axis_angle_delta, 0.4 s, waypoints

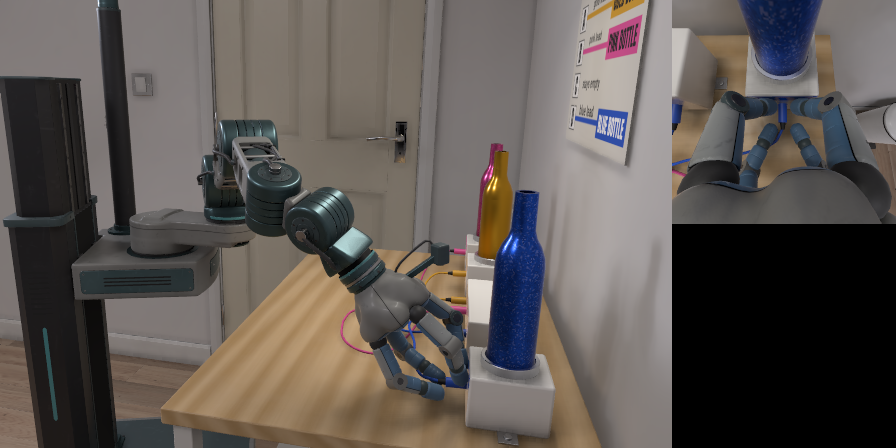R 527 -602 48, 62 -23 -75, -74 -48 -47, 32, tips 0 -25 157, 25 0 157, 0 26 157, -26 0 157. Base. Camera 299 -1216 409, 12 96 -24, 99 -12 2

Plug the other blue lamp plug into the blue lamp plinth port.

position: -2.3 1.3 2.5; rotation: 0.00 0.49 0.87 0.2; gripper: 3.8; thumb: 0.0 -0.5 0.2; index: 0.2 0.0 0.1; middle: 0.0 0.0 0.0; ring: 0.0 0.0 0.0
base: 0.0 0.0 0.1
